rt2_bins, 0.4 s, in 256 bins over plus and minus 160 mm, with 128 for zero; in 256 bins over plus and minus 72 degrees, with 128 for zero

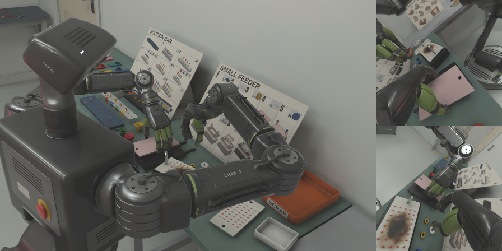R 468 17 928, -1 1 -100, 21 98 1, 31, tips 15 24 124, 24 69 125, 6 70 125, -10 40 66, -21 39 60. L 452 180 843, -6 0 -100, 24 97 -1, 80, tips 15 0 125, 21 -95 126, 4 -95 126, -12 -95 122, -27 -91 108. Base. Camera -315 -624 1563, 66 56 -50, 67 -74 5

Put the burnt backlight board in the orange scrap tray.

0 98 116 137 128 131 67 173 128 128 128 128 128 128 128 128 128 128 128 128 128 128 128 128 128 128 128 128 128 84 128 128 128 128 128 128 128 128 128 128 128 128 128 128 128 128 128 128
